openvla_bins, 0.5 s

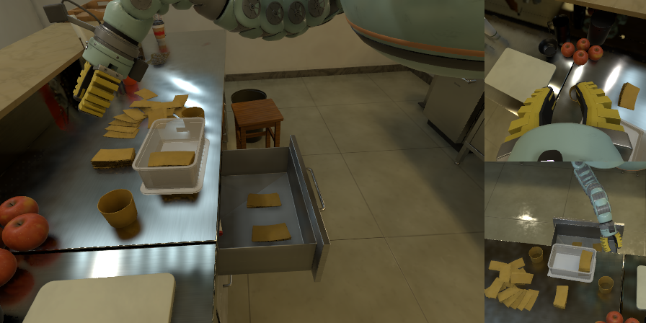R -261 -102 462, -53 82 19, -55 -51 66, 33. Camera 725, -5 -77 -63

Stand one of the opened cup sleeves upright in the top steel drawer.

124 128 126 124 132 135 89
